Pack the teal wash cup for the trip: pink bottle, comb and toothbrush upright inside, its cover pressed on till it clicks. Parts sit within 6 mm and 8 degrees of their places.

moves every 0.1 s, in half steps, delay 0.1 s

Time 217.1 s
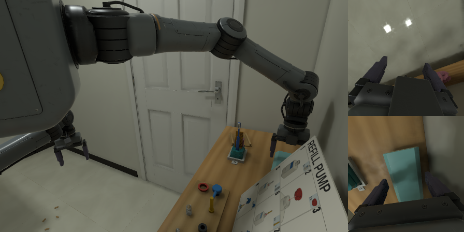C521 R605613386500600501581501442093e542500389 L380620416500600500593500538094e354578331

R500538500
R500524500
R500512500
hold
R500502500
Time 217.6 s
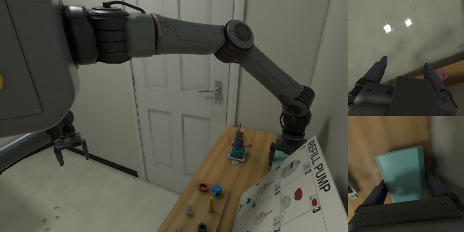C521 R605620386500600501581501442093e544502386 L380620416500600500593500538094e354578331

hold
hold
R500500500500500500477
hold
hold
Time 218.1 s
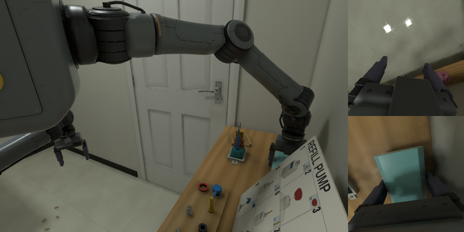C521 R605620386500600501581500442088e544502386 L380620416500600500593500538094e354578331

hold
R500496500
R500484500
R500468500499500497500
R496446505496506492500
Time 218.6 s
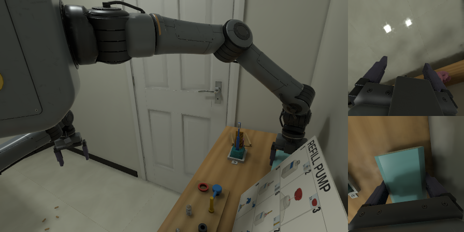C521 R605617386501600500581500442085e543500389 L380620416500600500593500538094e354578331

R490426511493514489500e460458585
R486424516490520481500e441454596
R483430517489524477500
R482436515488526474500
R481436516491526473500
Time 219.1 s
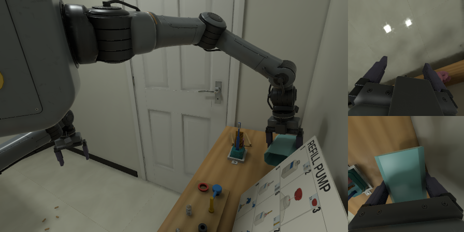C521 R601599390516598492569483430085e531491409 L380620416500600500593500538094e354577331

R481438516491526473500
R481440516491526471500
R481442516494524470500
R479442516496524471500
R479444516496524471500
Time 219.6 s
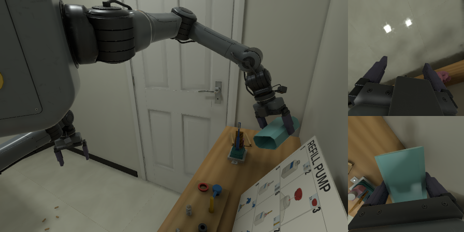C521 R595581395540589478540461417085e505481429 L380620416500600500593500538094e354578331

R480446518497522469500
R480448518497522469500
R480450518499522468500
R480452518499520468500e419510523
R479454518500518466500e420518520
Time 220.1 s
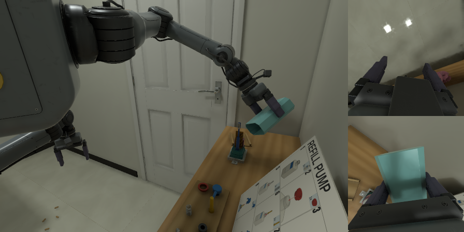C521 R590568399558575468512454412085e487479436 L380620416500600500593500538094e354578331

R479458518502518467500e426516515
R479460518502518467500
R480466518504516465500
R479468518505514463500
R479474518505514463500
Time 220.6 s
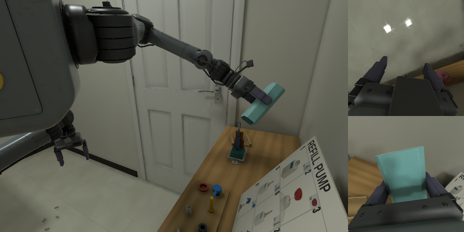C521 R585557404573555459482457411085e467484440 L380620416500600500593500538094e354578331

R478478520505514463500
R478482520505512463500
R478488520507510464500
R476490519507508464500
R476490519508506462500
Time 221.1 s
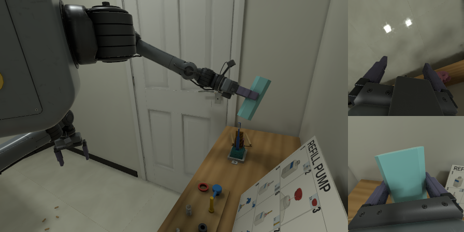C521 R578551410583528452458475413085e451496440 L380620416500600500593500538094e354578331

R478490520508506462500
R478490520507504464500
R478494520507502464500
R479502518507502469500
R487516512505502481500e498532495
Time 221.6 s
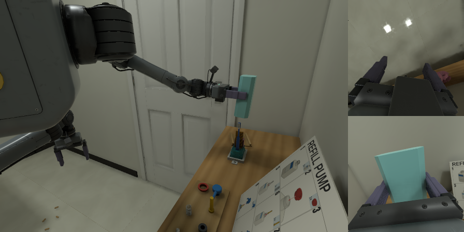C521 R572550414587504450450495413085e444506438 L380620416500600500593500538094e354578331

R496524505501500492500e505522498
R500516500
R500506500500500500500
R500502500
hold
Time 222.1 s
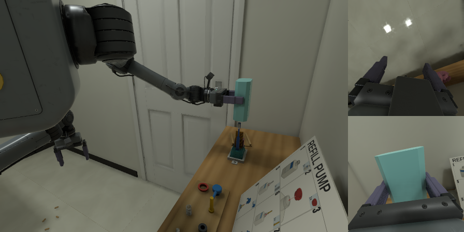C521 R571553415587500450450500413085e444512437 L380620416500600500593500538094e354578331

hold
hold
R499510502
R501522503
R501542503502498501500
R502558505
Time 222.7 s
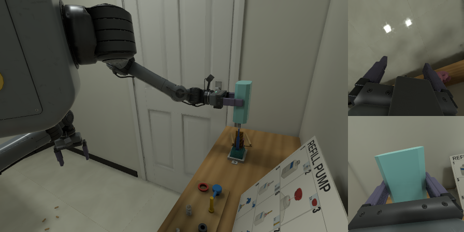C521 R571559416587500450450500413085e445515436 L380620416500600500593500538094e354578331

R505568510
R507574511
R505576508
R503574503
R502572501e515550482
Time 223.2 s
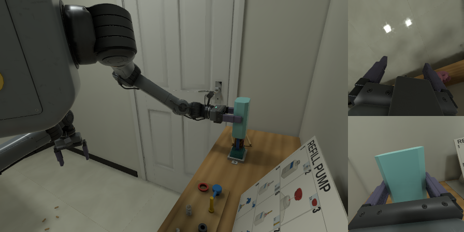C521 R572578418587500450450500413085e451528433 L380620416500600500593500538094e354578331

R500564500e511548481
R500548500e510532485
R500530500e507514492
Re503506497
R500502500
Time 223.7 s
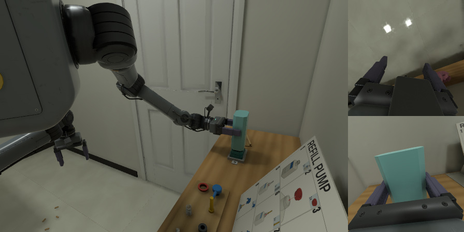C521 R572590418587501451451500413085e454536430 L380620416500600500593500538094e354578331

hold
hold
R501502503
R501506503
R500508500
R500510500502500501500
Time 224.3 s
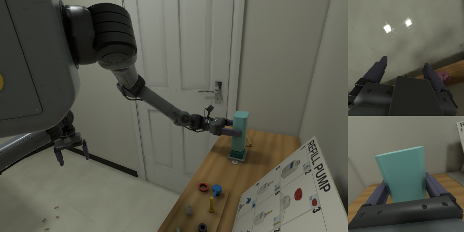C521 R572591418587500450450500413085e454536430 L380620416500600500593500538094e354578331

R500514500
R500516500e501514492
R499516502e497516490
R499514502e499514491
R500514500
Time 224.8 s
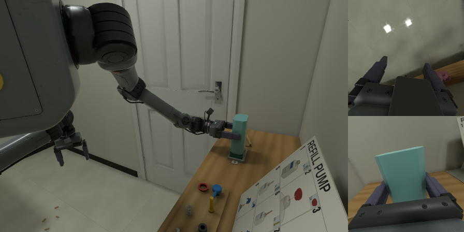C521 R572595418587501450450500413085e454540428 L380620416500600500593500538094e354578331

R501514503
R499518502
R499522502
R499524502
R499522502
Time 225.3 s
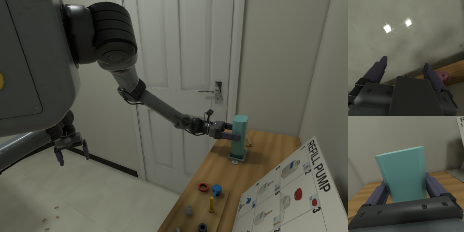C521 R572595418587500450450500413085e455541427 L380620417500600500593500538094e354578331

R499516502
R499510502
R499502502
R501496503
R501490503
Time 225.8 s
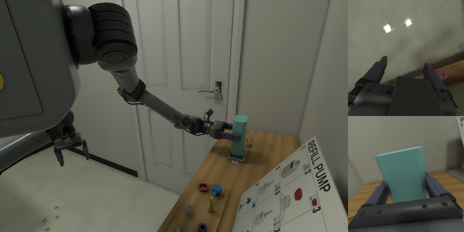C521 R572595418587500450450500413085e454541427 L380620416500600500593500538094e354578331

R501484503
hold
R499494502
hold
hold
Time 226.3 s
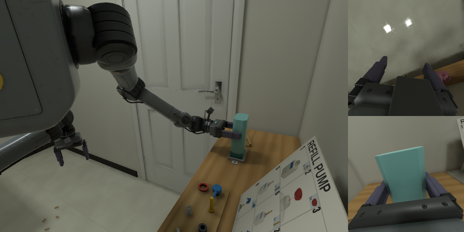C521 R572593418587501450450500413085e454539428 L380620416500600500593500538094e354578331

hold
hold
R499504502
R499510502
R499512502
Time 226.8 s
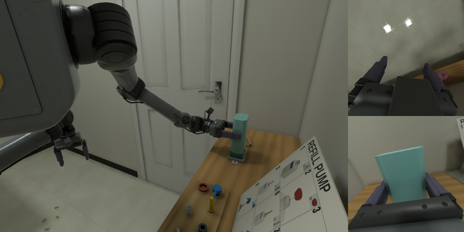C521 R572594418587501450450500413085e454539428 L380620416500600500593500538094e354578331

R499510502
hold
hold
hold
hold
